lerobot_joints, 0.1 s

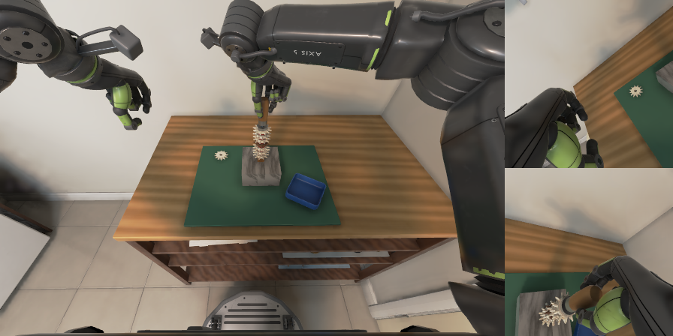R joints 116 9 -102 80 -100 95 -77, 554 -33 1073, 1 0 -100, 81 -59 1, 22, tips 15 27 124, 25 65 126, 6 62 124, -10 40 59, -21 40 53. L joints 100 59 -67 118 77 -96 55, 452 240 1110, 0 1 -100, -100 0 0, 18, tips 17 -24 106, 17 -70 107, 6 -44 74, -10 -40 66, -22 -40 59. Torso joints 383. Base. Head 0 49. Camera 101 2 1349, 66 0 -75, 0 -100 0
{"right_j1.pos": 115.5, "right_j2.pos": 9.1, "right_j3.pos": -102.1, "right_j4.pos": 80.0, "right_j5.pos": -100.4, "right_j6.pos": 95.5, "right_j7.pos": -77.2, "right_grip.pos": 23, "right_thumb_x.pos": 14.9, "right_thumb_y.pos": 27.0, "right_thumb_z.pos": 124.4, "right_index_x.pos": 24.5, "right_index_y.pos": 65.3, "right_index_z.pos": 125.7, "right_middle_x.pos": 6.0, "right_middle_y.pos": 62.1, "right_middle_z.pos": 124.3, "right_ring_x.pos": -9.9, "right_ring_y.pos": 40.5, "right_ring_z.pos": 58.5, "right_little_x.pos": -21.4, "right_little_y.pos": 40.0, "right_little_z.pos": 53.2, "left_j1.pos": 99.9, "left_j2.pos": 59.1, "left_j3.pos": -67.4, "left_j4.pos": 118.1, "left_j5.pos": 77.3, "left_j6.pos": -95.7, "left_j7.pos": 55.5, "left_grip.pos": 19, "left_thumb_x.pos": 16.8, "left_thumb_y.pos": -24.0, "left_thumb_z.pos": 106.3, "left_index_x.pos": 17.1, "left_index_y.pos": -69.8, "left_index_z.pos": 107.4, "left_middle_x.pos": 6.3, "left_middle_y.pos": -43.8, "left_middle_z.pos": 74.4, "left_ring_x.pos": -9.8, "left_ring_y.pos": -40.2, "left_ring_z.pos": 66.1, "left_little_x.pos": -21.5, "left_little_y.pos": -39.6, "left_little_z.pos": 59.4, "t1.pos": 383.2, "forward.pos": 0.0, "left.pos": 0.0, "turn_left.pos": 0.0, "pan.pos": -0.1, "tilt.pos": 48.6}

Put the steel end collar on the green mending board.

{"right_j1.pos": 115.7, "right_j2.pos": 9.1, "right_j3.pos": -101.9, "right_j4.pos": 79.8, "right_j5.pos": -100.3, "right_j6.pos": 95.6, "right_j7.pos": -77.5, "right_grip.pos": 8, "right_thumb_x.pos": 15.9, "right_thumb_y.pos": 31.8, "right_thumb_z.pos": 123.4, "right_index_x.pos": 23.6, "right_index_y.pos": 61.3, "right_index_z.pos": 124.9, "right_middle_x.pos": 6.0, "right_middle_y.pos": 63.5, "right_middle_z.pos": 124.7, "right_ring_x.pos": -10.0, "right_ring_y.pos": 41.6, "right_ring_z.pos": 57.8, "right_little_x.pos": -21.4, "right_little_y.pos": 41.0, "right_little_z.pos": 53.2, "left_j1.pos": 99.9, "left_j2.pos": 59.1, "left_j3.pos": -67.3, "left_j4.pos": 118.2, "left_j5.pos": 77.4, "left_j6.pos": -95.7, "left_j7.pos": 55.5, "left_grip.pos": 19, "left_thumb_x.pos": 16.8, "left_thumb_y.pos": -23.9, "left_thumb_z.pos": 106.3, "left_index_x.pos": 17.0, "left_index_y.pos": -69.8, "left_index_z.pos": 107.3, "left_middle_x.pos": 6.3, "left_middle_y.pos": -43.9, "left_middle_z.pos": 73.6, "left_ring_x.pos": -9.8, "left_ring_y.pos": -40.2, "left_ring_z.pos": 66.4, "left_little_x.pos": -21.3, "left_little_y.pos": -39.6, "left_little_z.pos": 58.9, "t1.pos": 383.2, "forward.pos": 0.0, "left.pos": -0.1, "turn_left.pos": 0.0, "pan.pos": 0.0, "tilt.pos": 48.6}
